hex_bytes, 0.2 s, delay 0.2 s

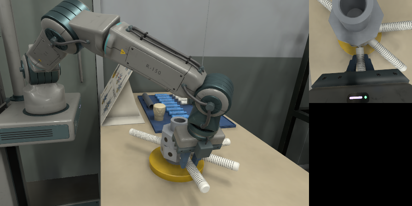R 104 325 466, -8 94 33, 97 0 25, 22. Base. Camera 391, 1 33 94, 100 -4 0

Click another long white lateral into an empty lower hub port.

839801812800800800FFF7FF8007FC
